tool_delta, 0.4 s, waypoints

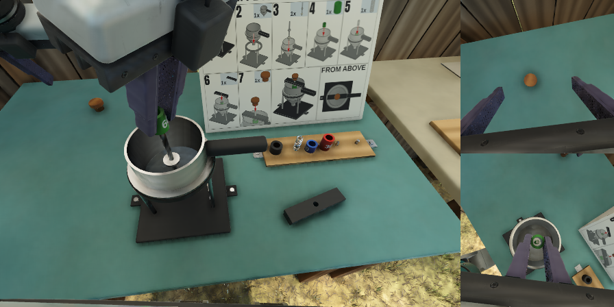R -90 177 195, -32 92 22, 55 0 83, 23. L -348 275 434, -3 90 42, 100 0 7, 128. Base. Camera 397, 0 79 61, 100 0 0

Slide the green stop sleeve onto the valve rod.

R479500550500500500477 L500500500
